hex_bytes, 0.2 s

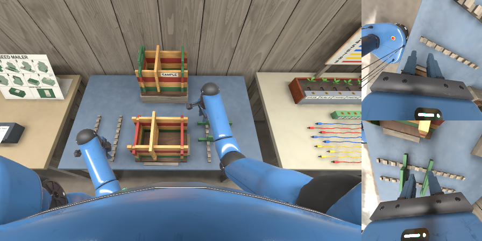R 124 786 439, -1 100 -1, -39 1 92, 33. L -385 850 252, 0 100 0, -26 0 96, 29. Base. Head 0 62. Camera 967, 0 88 47, 100 0 0

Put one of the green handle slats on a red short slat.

5E38079467F77EFA16A59800800800800800800B21800800800800800
